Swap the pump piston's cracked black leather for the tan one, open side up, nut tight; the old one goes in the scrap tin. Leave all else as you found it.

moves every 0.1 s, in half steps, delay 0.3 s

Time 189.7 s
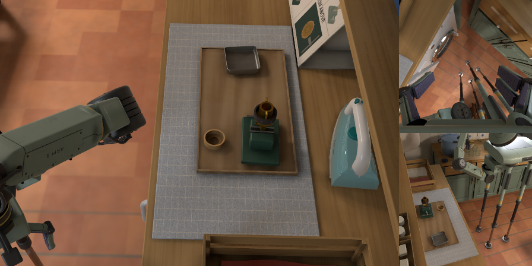C552 R420704339498599490418493443120e459690413

hold
B501503506
B504510519
B507518537
B510526551
B511530560
B511530558
B509525550
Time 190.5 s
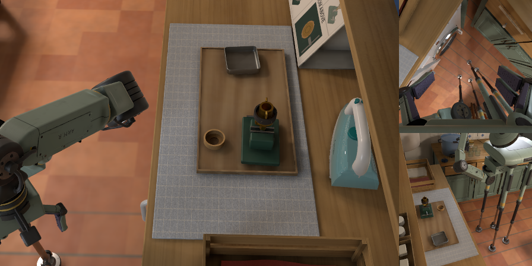C552 R427704351499600490422493438120e459690423

B507518536
B503508517
hold
hold
hold
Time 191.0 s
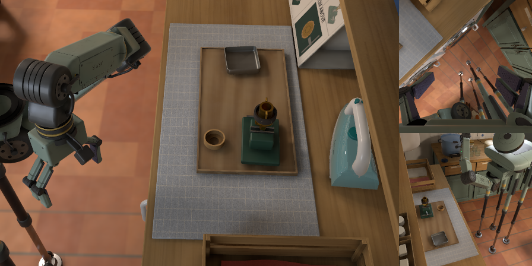C552 R439703384501599489434492425120e458691464

hold
hold
hold
R514502511500504500500
R531506522501508499494
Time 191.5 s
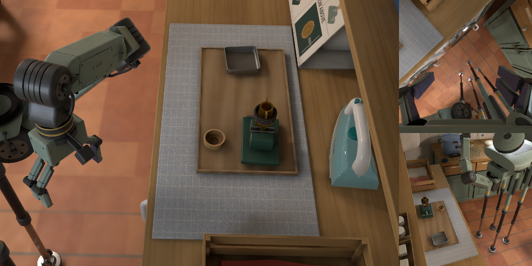C552 R438704383501599490434493425120e457690463

R553510535501512499500e506526528
R567512546501516499489e494520547
R581514557503520497500e478512563
R591516564504524499494e470506566
R597516566504526499500e470506560
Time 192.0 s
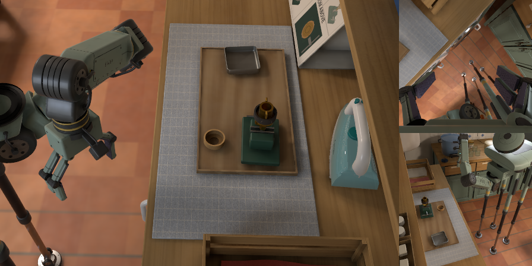C552 R446705388501600490429494430114e459694466

R597516566503524497493e471504550
R596516565503524497500e474502541
R596516565503524497493e478500531
R596516565504524496500e483500523
R597518566504524496493e490502516
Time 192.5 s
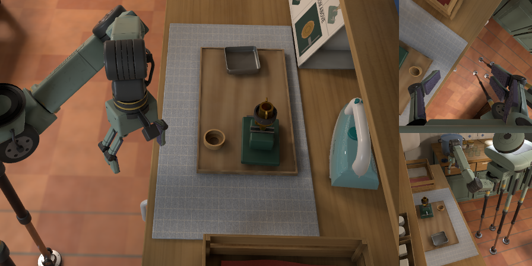C552 R473710406500600493414496449099e451697484

R596516565504524496500e496502507
R599516565503526497493e500502500
R599516565503526497500e506500494
R597516564504524496494e511500489
R599518565504524496500e517502480
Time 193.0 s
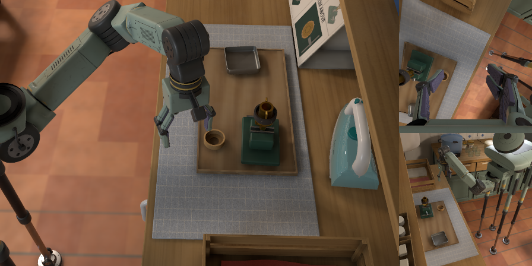C552 R496714422500600495406498467088e449698487

R597518564503524497493e522504471
R599516565504526499500e526502461
R594514561504524496495
R584514554504522496500
R573514546503518497500
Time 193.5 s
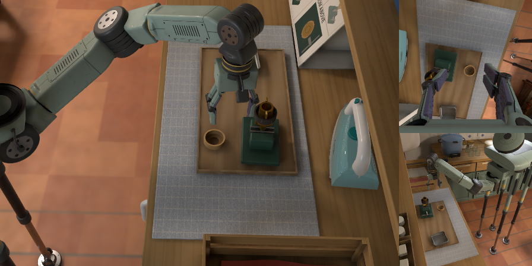C552 R521718440499600497401498489074e452699483

R554508530503512497500
R536504518503508497500
R520500508
R507500501503502497497
R501498499503500497497
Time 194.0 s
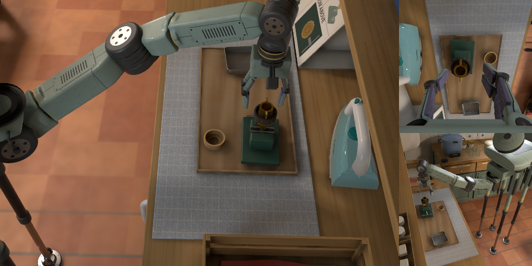C552 R539722452499600499400499505071e460700471

hold
hold
hold
hold
hold
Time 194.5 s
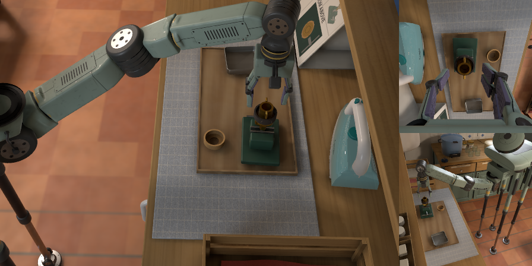C552 R541721453500600500400500506068e461700468

hold
hold
R501500499
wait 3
R500512500500500500489
R503524500499500501480
R504532501
R504530501500500500485
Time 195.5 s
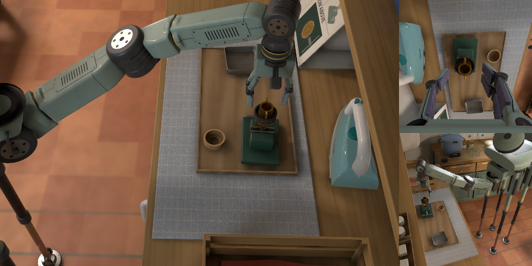C552 R541722452500600500400500506068e461700468

R503526500
R500520500
hold
R500504500
hold
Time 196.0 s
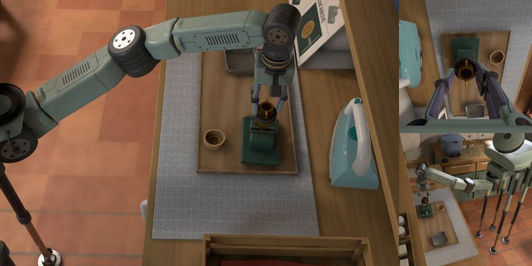C552 R542729452500600500400500506046e461704472

R500500500500500500479
R500500500
hold
hold
hold
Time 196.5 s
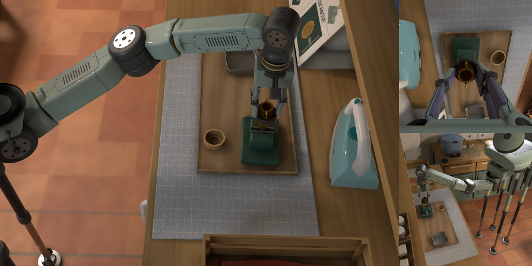C552 R542730452500600500400500506039e461704473

hold
hold
R501500499499502499490
R501500499499480499500
R501500499500440500500
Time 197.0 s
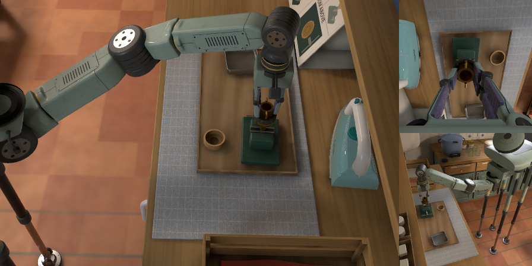C552 R542730452500600500400500506032e461704473

R501500499500406500500
R501500499500390500500
R501500499500388500500
R501500499500392500500
R501500499500418500523
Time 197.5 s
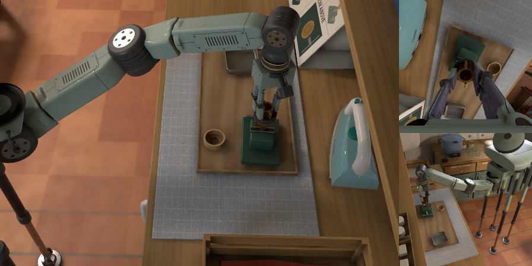C552 R542730453500600500413500451032e461704473

R501500499500460500500
hold
hold
R499500501
hold
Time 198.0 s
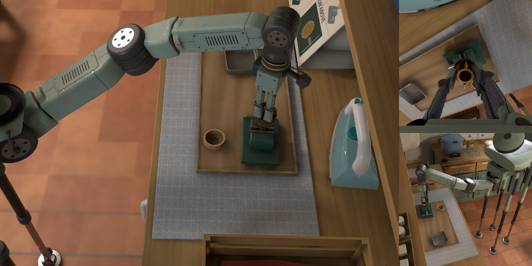C552 R542730452500600500453500412039e461703472

hold
hold
R472500503500508500500
R443500504500514500500
R431500488500520500500
R441498463499524501500
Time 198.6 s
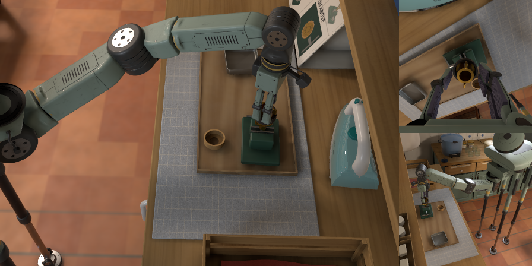C552 R542730452500600500453500412055e460703475

R471500441499526501500
R502498435499524501500
R536498446500524500500
R559500468500526500500
R564500506500526500500
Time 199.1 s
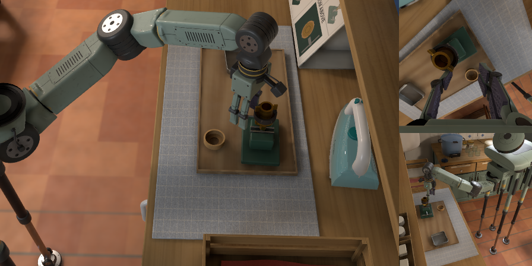C552 R529730447500600500438500421055e454703484

R554502542500526500500
R525502569499524499500
R493500579499524499500
R457498570501524499500
R436498546501524499500
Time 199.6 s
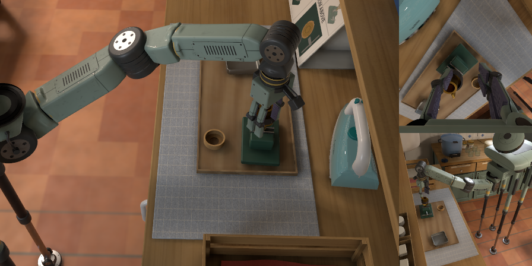C552 R541729443499600500422499437055e462703469

R429498510501524499500
R437498476500524500500
R461498445500526503500
R493498432500526503500
R530500440500526503500
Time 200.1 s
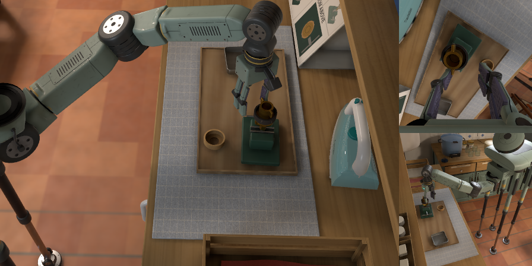C552 R530730455501600500409501458055e452704488

R555500461499524501500
R562500502499524501500
R560502536500524500500
R538502567501524499500
R508500580500524497500
